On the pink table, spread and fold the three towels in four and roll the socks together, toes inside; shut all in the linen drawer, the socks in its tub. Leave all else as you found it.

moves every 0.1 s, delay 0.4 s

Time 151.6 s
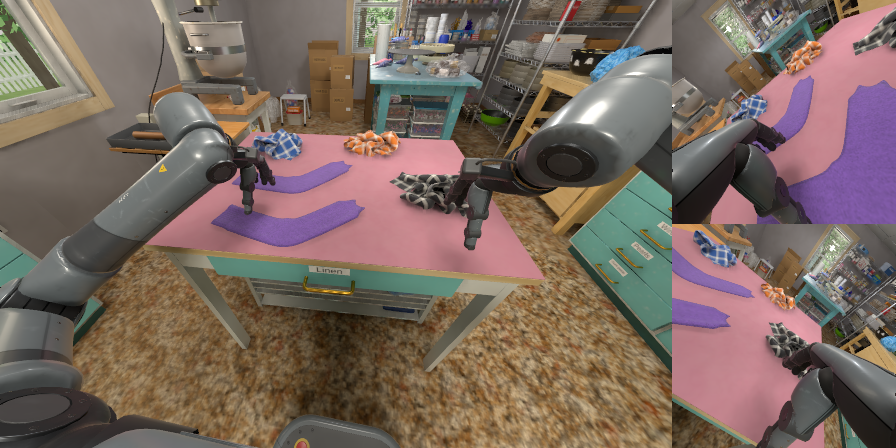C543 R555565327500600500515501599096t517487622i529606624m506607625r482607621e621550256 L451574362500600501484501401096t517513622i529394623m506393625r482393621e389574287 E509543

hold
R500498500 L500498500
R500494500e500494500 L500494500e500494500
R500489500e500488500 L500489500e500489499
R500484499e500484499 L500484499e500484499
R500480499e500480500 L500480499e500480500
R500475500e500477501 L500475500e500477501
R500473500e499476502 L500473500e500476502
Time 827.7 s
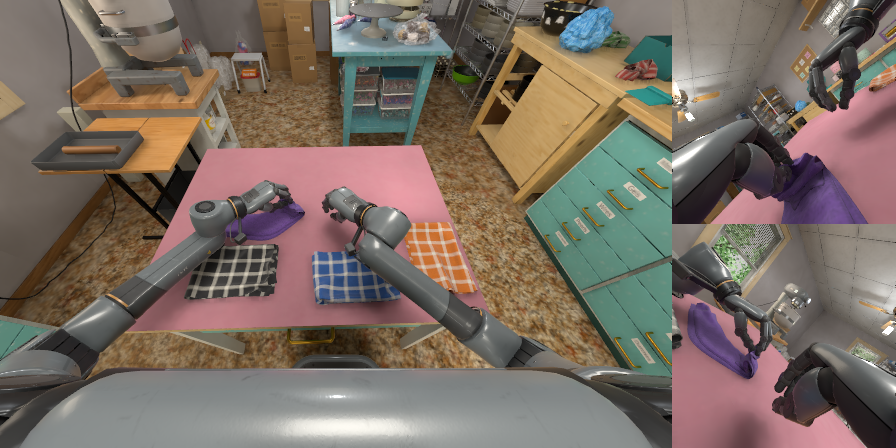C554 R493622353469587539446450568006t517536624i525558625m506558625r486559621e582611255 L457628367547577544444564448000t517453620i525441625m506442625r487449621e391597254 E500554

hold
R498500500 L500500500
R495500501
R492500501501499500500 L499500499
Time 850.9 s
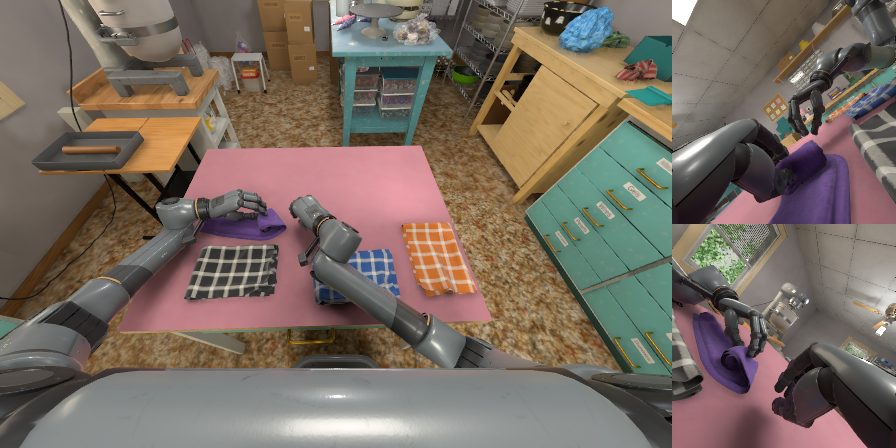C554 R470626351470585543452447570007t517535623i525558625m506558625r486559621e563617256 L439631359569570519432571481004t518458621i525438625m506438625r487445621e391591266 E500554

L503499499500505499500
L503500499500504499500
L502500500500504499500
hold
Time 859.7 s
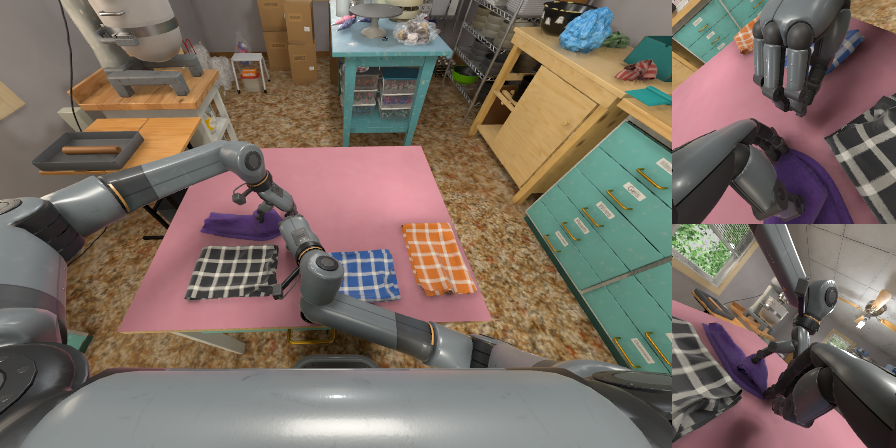C554 R467623333476585547462447576007t517535623i525558625m506558625r486559621e568615257 L451632353463593495408462490059t517491624i527416625m506415625r484415621e391561292 E500554

L500501499500500499500i500497500
L500501499500500498500t500501500
L499500499500500497500i500496500m500499500r500499500
L499498500501500495500
L500498499501500494500t500503500i501495499m500497500r500497500
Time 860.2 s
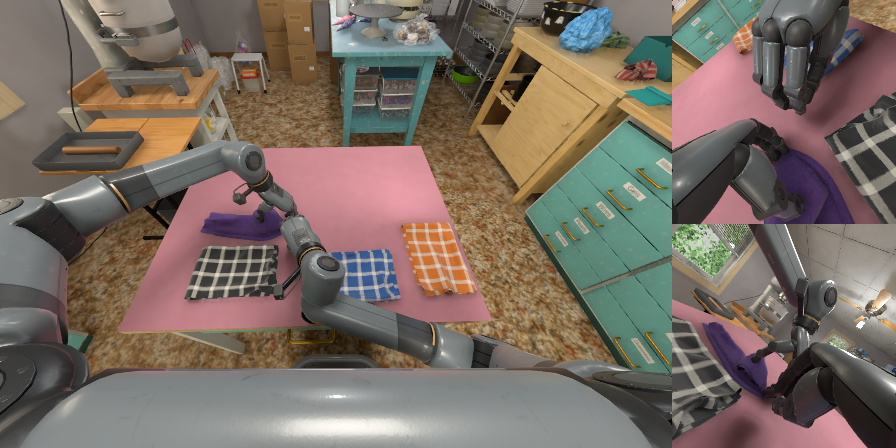C554 R466623333476585547462447576007t517535623i525558625m506558625r486559621e568615257 L451632353462593496408462490059t517491624i527416625m506415625r484415621e391561292 E500554

R500500500 L501498498500501494500t500502500i500499500m500499500r500498500
L503499499500502496500t500506500i500496500m500494500r499494500
L504501499500502500500t500501500i500501500m500499500r500499500
L504502499500502503500t500505500i500497500m500495500r500496500
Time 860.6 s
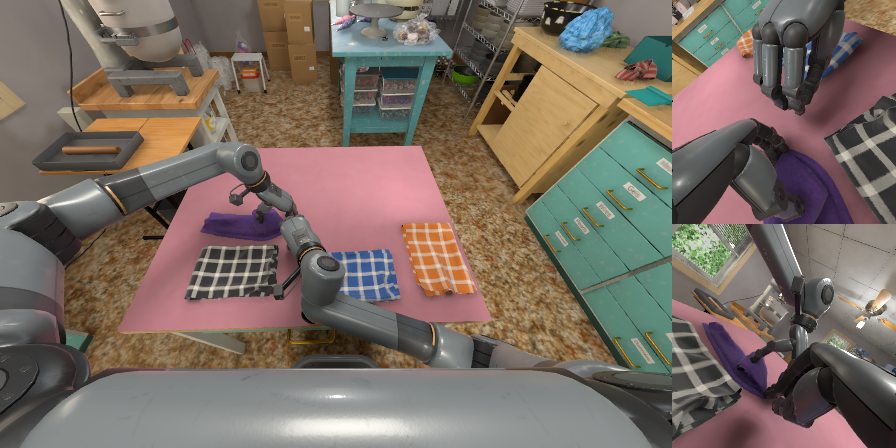C554 R466623333476585547462447576007t517535623i525558625m506558625r486559621e568615257 L451632353468595496406468490062t517492624i527412625m506414625r484414621e389561290 E500554

L503503499500501503500
L501503499500500503500
L500502500
L500502500
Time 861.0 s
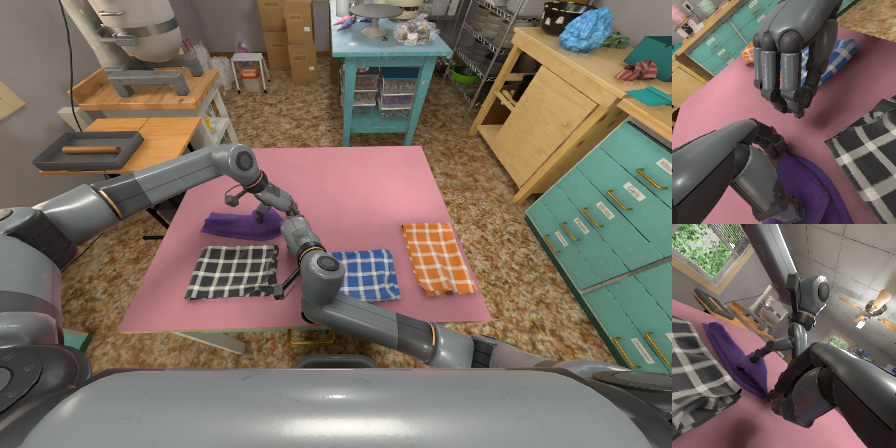C554 R466623333476585547462447576007t517535623i525558625m506558625r486559621e568615257 L453632352471596497405471492069t517496624i527410625m506410625r484410621e390562290 E500554

hold
L499502500
Li500499500
Lt500499500i500501500m500501500
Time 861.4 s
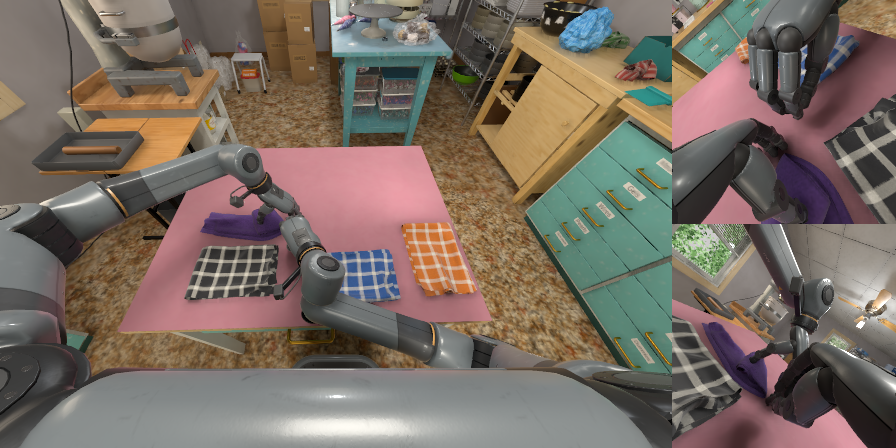C554 R466623333476585548462447576007t517535623i525558625m506558625r486559621e568615258 L453633352468595498406468493075t516499624i528408625m506408625r483408621e391562291 E500554

L498502500500500499500t500497500i500502500r500505500
L496501500500500496500t501491501i500505501m500503500r501506500
L495501500500500496500t501481500i499511501m500506500r501506500
L496500500t501472498i499516500m500509500
L498500499500500499500t502471495i499517498m500510499r500504500
L498501499t502475493i499517496m500513498r501507500
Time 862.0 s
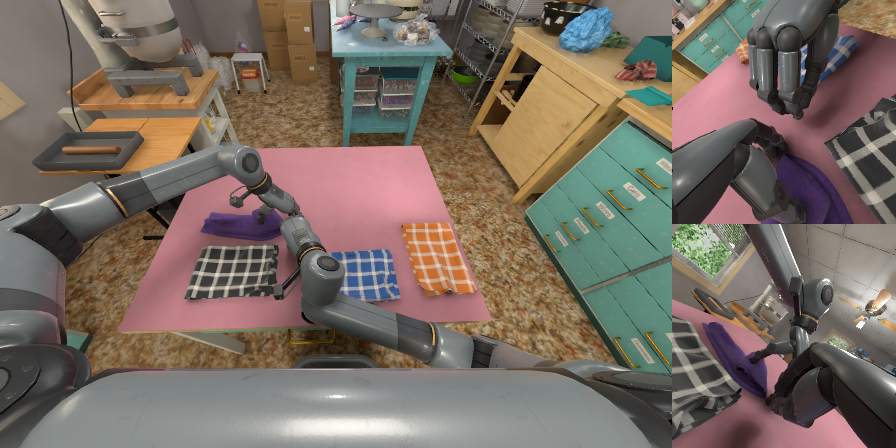C554 R466623333476585547462447576007t517535623i525558625m506558625r486559621e568615257 L453633352470595498405470493073t517498624i528409625m506408624r484410621e389562289 E500554

L498501500t501490497i499508498m500508499
L497501500t499506501i500500501r501506500
L497501499t498523504i501488502m500495501r500499500
L497501499t498517504i500494502m500501502r500505500
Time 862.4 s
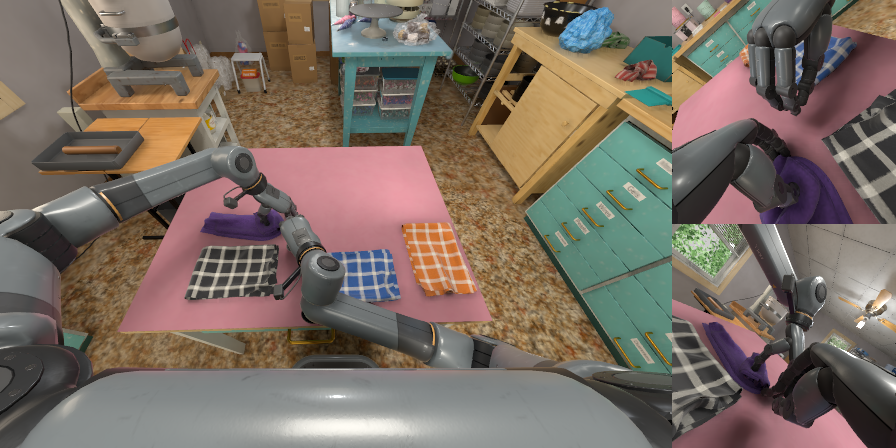C554 R466623333476585547462447576007t517535623i525558625m506558625r486559621e568615257 L452633352473596498404473493028t518468621i526428624m506419624r484416621e389563288 E500554

L497501500t499516502i501492500m500498501r500500499
L497501500t500505501i500499500m500502500r500502500
L497501500t500502500
L497501500t500497500r500501500
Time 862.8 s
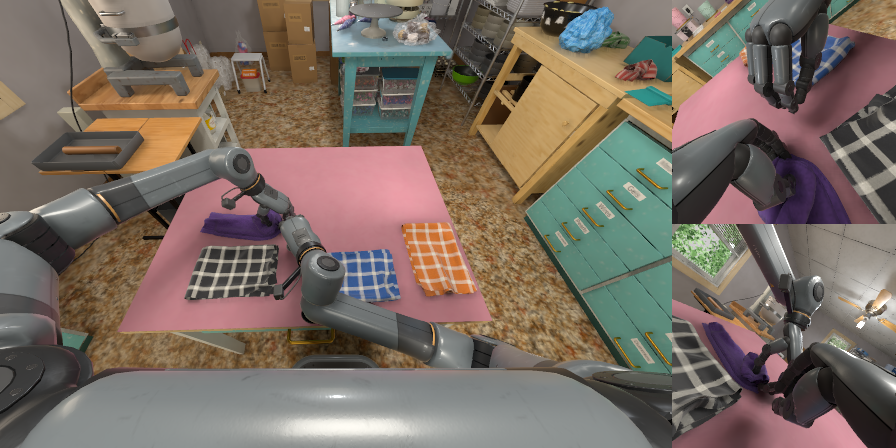C554 R466623333476585547462447576007t517535623i525558625m506558625r486559621e568615257 L450634351473596498404473493035t517475622i526426625m506422624r485421621e388563288 E500554

L497501500i500501500r500505500
L497501500500500501500t501487498i500506499m500503499
L497501500500500503500t502476495i499513498m500507499r500504500
L498501500500500504500t503467489i498519496m500511498r500503500
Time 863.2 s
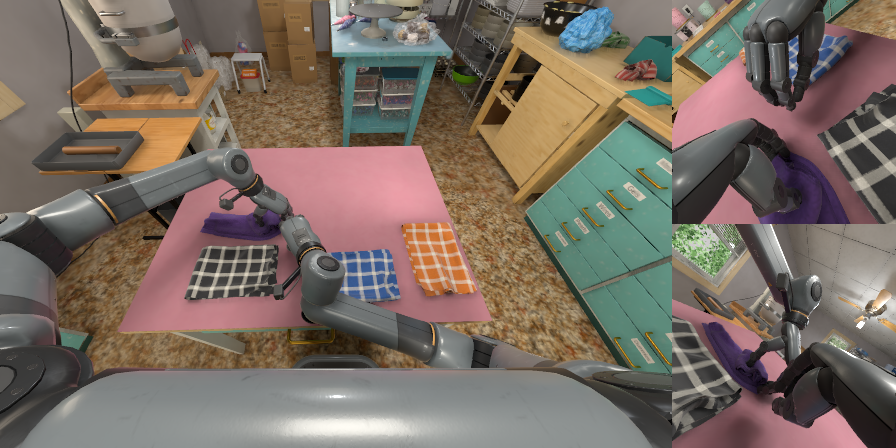C554 R466623333476585547462447576007t517535623i525558625m506558625r486559621e568615257 L449634351474596498404473493044t517483624i526423625m506423624r485423621e388563287 E500554

L499500500499500504500t503473490i499517496m500511498r500505500
L498500500499500504500t502484494i499513497m500509498r501506500
L498500500500500505500t501490497i499510498r501506500
L498500500500500505500t501491497m500507499r500506500
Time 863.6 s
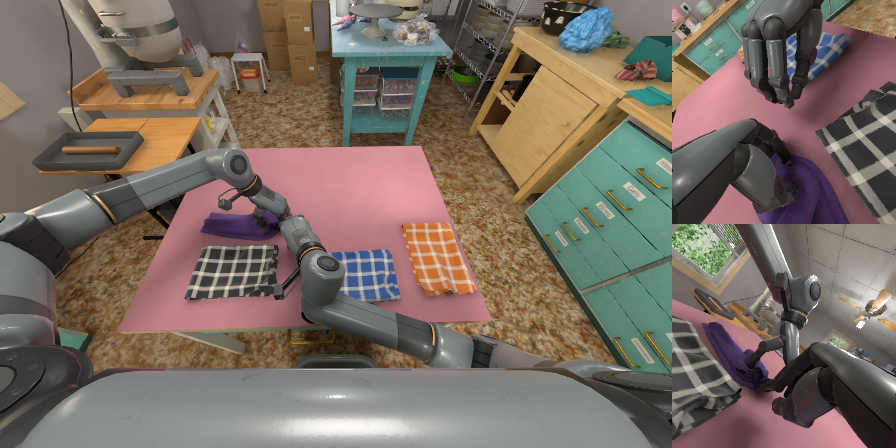C554 R466623333476585547462447576007t517535623i525558625m506558625r486559621e568615257 L448634352471596498405471493019t518466621i525432623m506428624r485428621e388562288 E500554

L498501499500500506500t501489496i499511497m500507499r500505500
L498501499499500507500t501490497i499510497r500504500
L499500500499500506500t501492498i499508498m500506499
L499501500t501495499i500506499m500505499r500502500
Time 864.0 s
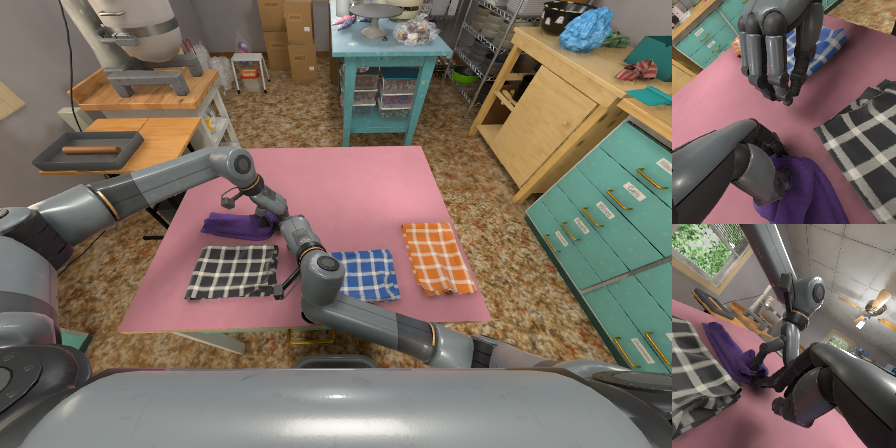C554 R466623333476585547462447576007t517535623i525558625m506558625r486559621e568615257 L447634351464593497407464493007t518459620i525437623m506434623r486435621e389561289 E500554

Lt500497499i500504499m500504499r500502500
Lt500498500r500503500
Lt501492497i499506498m500505499
Lt501487495i499509497m500506498
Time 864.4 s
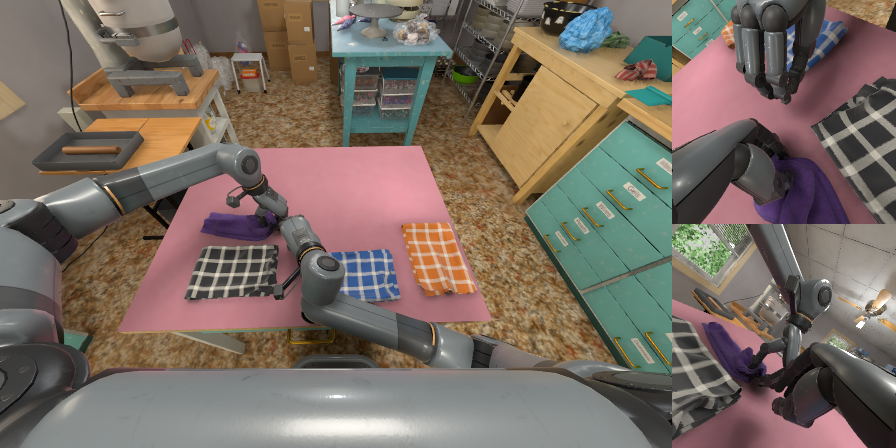C554 R466623333476585547462447576007t517535623i525558625m506558625r486559621e568615257 L446634351457590496410456493007t518461621i525439624m506435624r486439621e390560291 E500554

Lt503477490i499514495m500509497
Lt503474488i499516494m500510496
hold
Lt504474487m500510496r500501499
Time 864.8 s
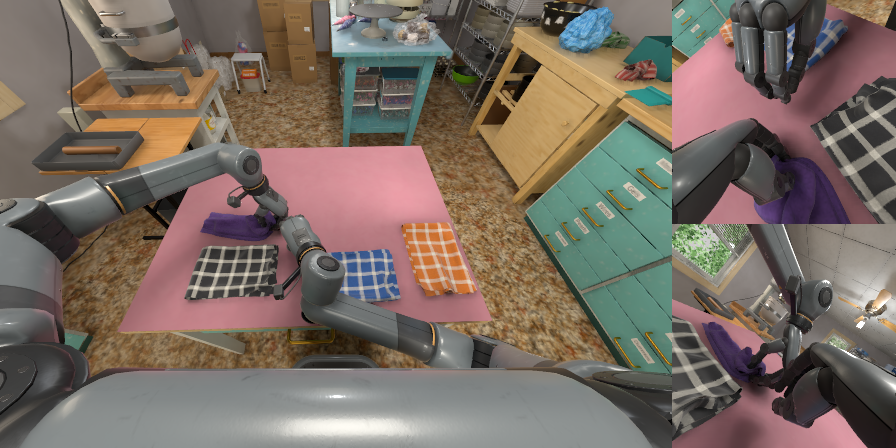C554 R466623333476585547462447576007t517535623i525558625m506558625r486559621e568615257 L446634351457590496410456493006t517461621i525440623m506437624r486442622e390560291 E500554

Li499517493m500511496r500502499
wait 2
L499499500500500497500t504474487r500502500
L499497500501500495500m500511496
L499495500501500492500
L499493499501500489500i499518493
L499493499501500487500
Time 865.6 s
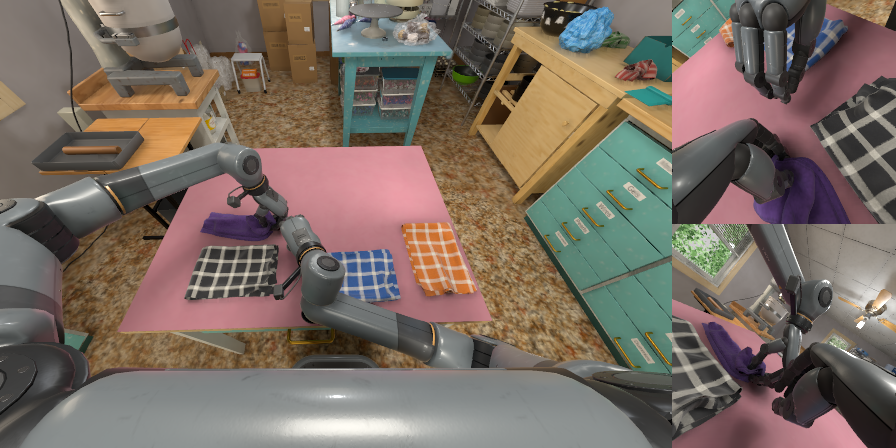C554 R466623333476585547462447576007t517535623i525558625m506558625r486559621e568615257 L446634351458591496409458493005t517460621i525440624m506437624r486442621e390560291 E500554

L499493499501500486500
L499493499501500486500t504474487m500512495
L498494499501500486500
L498495499501500486500
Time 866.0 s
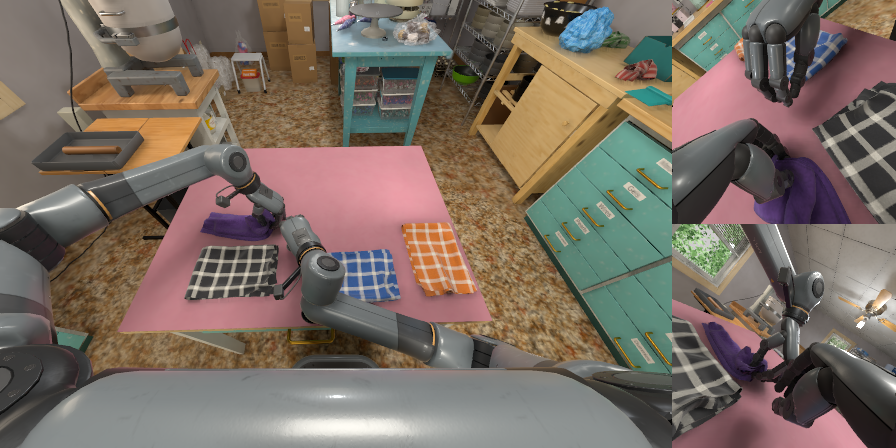C554 R466623333476585547462447576007t517535623i525558625m506558625r486559621e568615257 L446631351473596498404473493005t517460621i525440624m506437625r487443621e386561286 E500554

L498495499501500486500t504474487
L498495500501499486500
L498495500501499486500
L498496500501500486500r500502500
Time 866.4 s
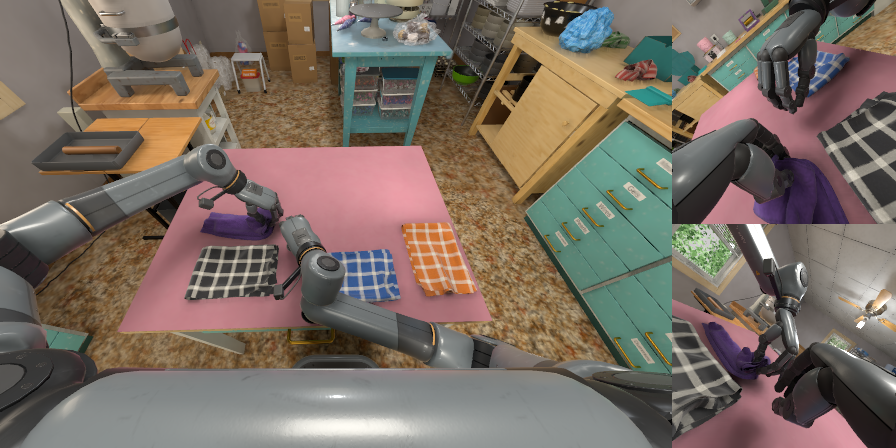C554 R466623333476585547462447576007t517535623i525558625m506558625r486559621e568615257 L446629351494600499400494493004t517459621i525440624m506438625r487443621e383564279 E500554

L497496500501500486500
L497497500501500486500
L498498499501500486500i498519492
L499498499501500486500
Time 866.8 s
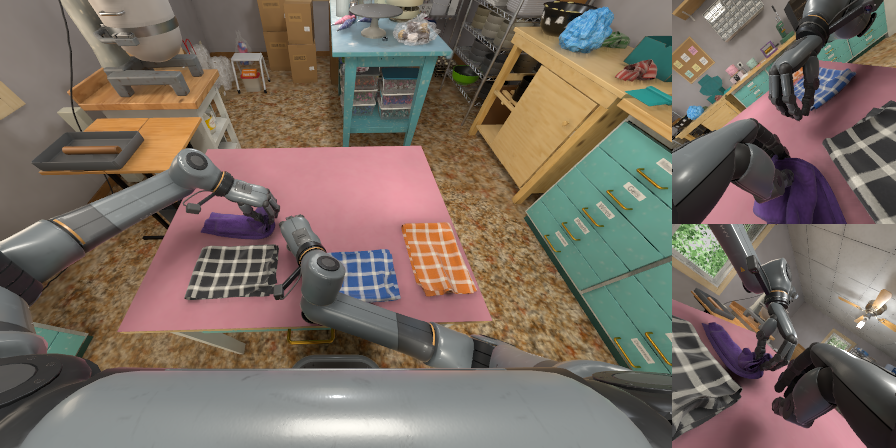C554 R466623333476585547462447576007t517535623i525558625m506558625r486559621e568615257 L446626351516599501402516493004t517459621i525440624m506437625r487443621e381568274 E500554

L498498500501499486500
L498499499501500485500
L498500499501500485500
L498500500501500486500
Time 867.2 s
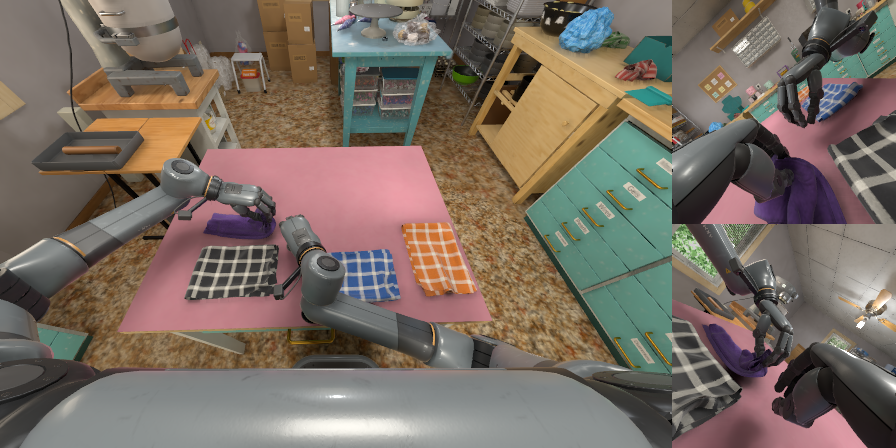C554 R466623333476585547462447576007t517535623i525558625m506558625r486559621e568615257 L445625351537593502407537493003t517458621i525439624m506437625r487444622e381574270 E500554

L498500500501500486500
L499500499501500486500
L499500499501500487500
L498500499501499488500
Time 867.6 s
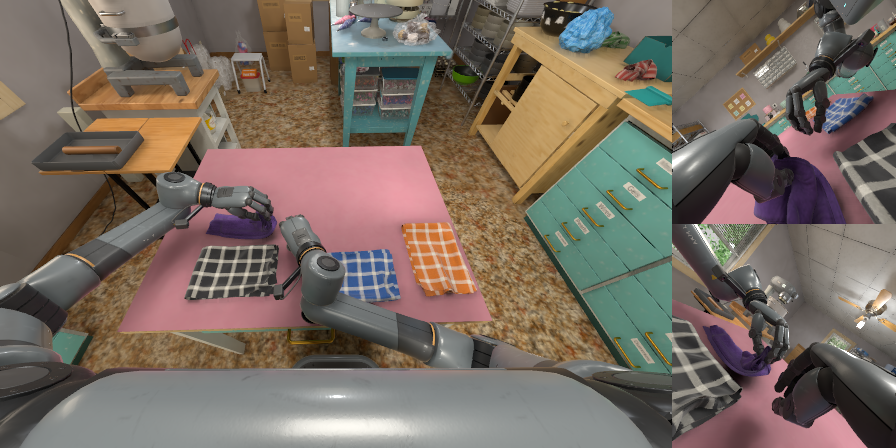C554 R467623333476585547462447576007t517535623i525558625m506558625r486559621e568615257 L445624351556582504418557494003t518458621i525439624m506437625r487444622e384581268 E500554

L498500500501499489500
L499501500500500492500
L500501500500500494500
hold
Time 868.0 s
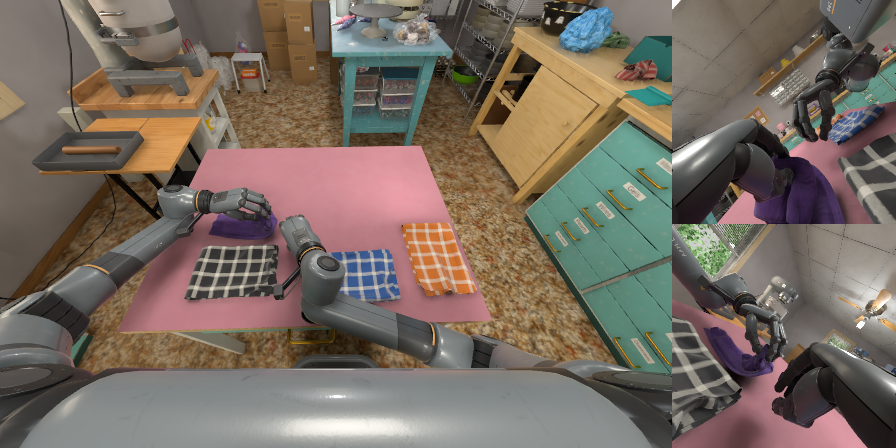C554 R466623333476585547462447576007t517535623i525558625m506558625r486559621e568615257 L444623350572569505431572495003t518457621i525439625m506437625r487444622e388587267 E500554

hold
hold
hold
hold
